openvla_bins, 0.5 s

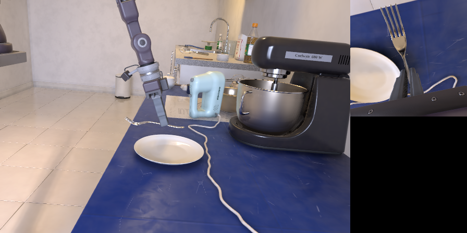R -36 16 865, 26 92 29, 0 -30 95, 8. Camera 1073, 9 -95 -30

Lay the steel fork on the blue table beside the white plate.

131 125 114 128 128 128 0
